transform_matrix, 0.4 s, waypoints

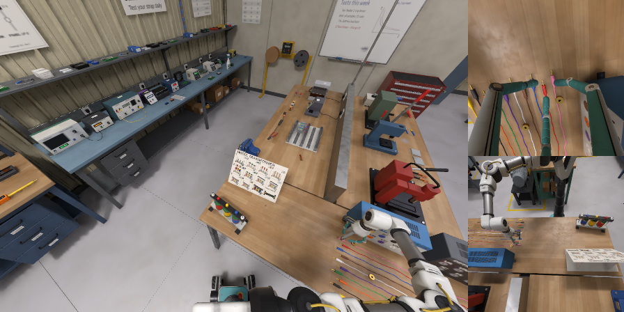R 334 -697 90, 0 1 -100, 33 -94 -1, 39, tips 0 -26 199, 22 13 199, -22 13 199. Base. Camera 54 -15 1136, 69 -1 -73, -2 -100 -1
matrix: 0.944 0.329 -0.003 0.334 0.329 -0.944 0.007 -0.697 -0.001 -0.007 -1.000 0.090; gripper: 0.039; thumb: 0.000 -0.026 0.199; index: 0.022 0.013 0.199; middle: -0.022 0.013 0.199
base: 0.000 0.000 0.000

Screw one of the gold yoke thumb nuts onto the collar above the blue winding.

matrix: 0.966 0.259 0.001 0.319 0.259 -0.966 0.000 -0.786 0.001 0.001 -1.000 0.046; gripper: 0.040; index: 0.023 0.013 0.199; middle: -0.023 0.013 0.199
